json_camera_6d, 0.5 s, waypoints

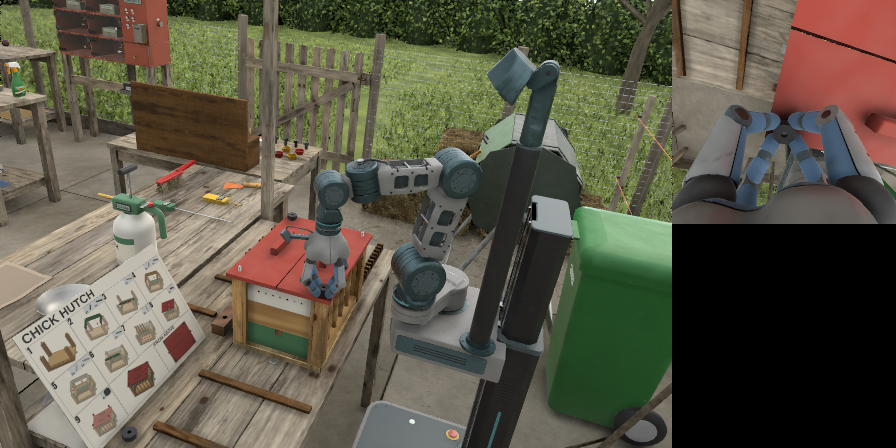R -30 155 1223, -7 89 45, 76 -24 61, 23, tips 0 -20 156, 21 0 156, 0 22 156, -21 0 156. Base. Camera 950, 8 -89 -45
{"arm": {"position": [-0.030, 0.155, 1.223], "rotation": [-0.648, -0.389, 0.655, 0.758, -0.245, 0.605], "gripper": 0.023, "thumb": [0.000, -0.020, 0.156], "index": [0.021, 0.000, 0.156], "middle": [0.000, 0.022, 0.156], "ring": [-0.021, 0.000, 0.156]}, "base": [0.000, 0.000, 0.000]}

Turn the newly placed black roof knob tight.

{"arm": {"position": [-0.030, 0.153, 1.222], "rotation": [-0.706, -0.368, 0.605, 0.704, -0.275, 0.655], "gripper": 0.035, "thumb": [0.000, -0.028, 0.156], "index": [0.029, 0.000, 0.157], "middle": [0.000, 0.029, 0.157], "ring": [-0.029, 0.000, 0.157]}, "base": [0.000, 0.000, 0.000]}
